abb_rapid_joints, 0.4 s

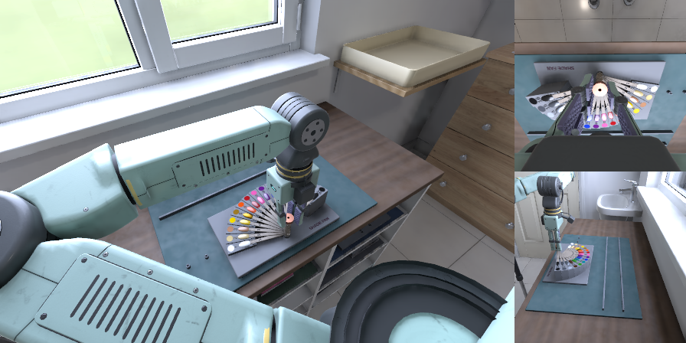R joints -47 102 79 141 73 88 -90, 495 -128 100, 0 1 -100, 8 100 1, 22. Torso joints 610. Base. Camera 273 91 546, 60 -38 -70, -57 -82 -3
MoveAbsJ [-46.8,101.8,78.6,140.6,73.5,88.3,-90.0], vmax, fine, tool0;
g_MoveTo 22.2;
Set_torso [609.8];
Set_base [0.0,0.0,0.0];

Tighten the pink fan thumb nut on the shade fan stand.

MoveAbsJ [-45.6,95.5,76.5,140.4,75.8,94.1,-38.1], vmax, fine, tool0;
g_MoveTo 0.0;
Set_base [0.0,-0.1,0.0];
